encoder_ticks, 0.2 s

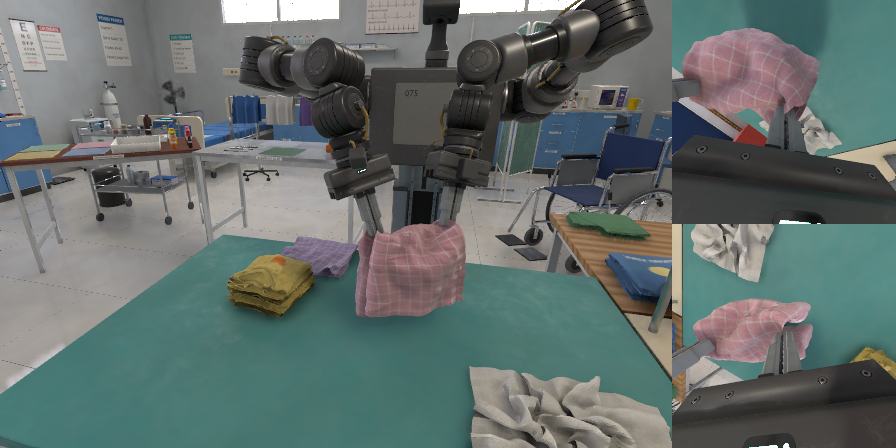R joints 105 22 -101 82 -66 19 126, 619 -108 1020, 9 33 -94, 49 -83 -25, 2. L joints 115 7 -111 104 -63 -1 31, 551 24 1019, 35 -12 -93, -36 90 -25, 3. Torso joints 722. Base. Camera 1242 -55 1277, -91 -18 -37, -19 98 0
3239,2295,895,2977,1298,2261,3482,2,3360,2124,789,3230,1334,2038,2404,3,722,0,0,2048

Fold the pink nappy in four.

3220,2340,924,3045,1318,2167,3591,1,3339,2157,775,3198,1399,2010,2232,3,722,0,0,2048
